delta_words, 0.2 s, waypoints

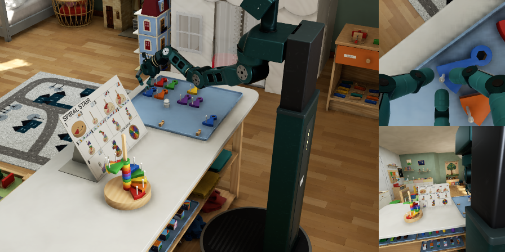R -211 1255 2459, -25 93 27, 97 26 0, 22, tips 0 -20 152, 16 9 152, -16 9 152. Base. Camera 1327, 0 52 85, 100 -1 0

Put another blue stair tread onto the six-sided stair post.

R left 1 down 3 tipaway 0 open 1t500500500i499500500m500500500 B500500500
